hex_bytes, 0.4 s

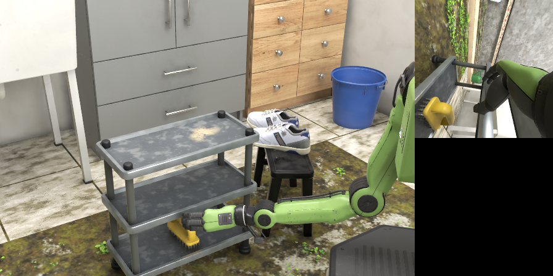R -32 963 1339, -62 39 68, -77 -19 -60, 66, tips 15 7 125, 21 88 126, 4 88 125, -12 89 122. Camera 1217, 0 45 89, 100 0 0

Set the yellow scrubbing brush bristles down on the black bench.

9967A98AD8128077E94FD800800800800800800800800800800800800
